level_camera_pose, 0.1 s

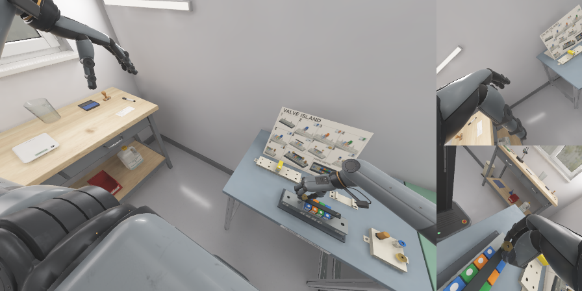R 377 614 267, 2 100 0, -97 2 26, 18, tips 16 29 123, 25 65 125, 6 63 124, -13 40 61. L -295 168 420, 0 100 0, -51 0 -86, 96, tips 17 13 122, 29 -106 123, 6 -107 125, -18 -107 121. Base. Camera 720, 0 73 68, 100 0 0
R594654317502600500403502526018t500500500i500500500m500500500r500500500 L426542355500600500449500414096t500500500i500500500m500500500r500500500 B500500500

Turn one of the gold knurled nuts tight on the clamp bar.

R595653316501600501422500563017t500499500i500501500m500501500r500500502
